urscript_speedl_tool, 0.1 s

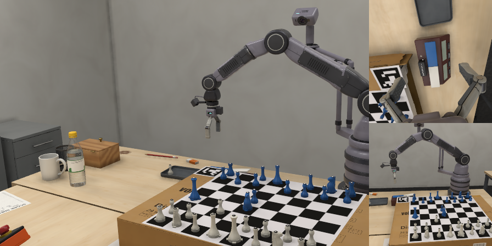R 86 443 1645, -1 100 -1, 43 1 90, 92. Camera 636, -1 23 97, 100 5 0

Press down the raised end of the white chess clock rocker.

halt
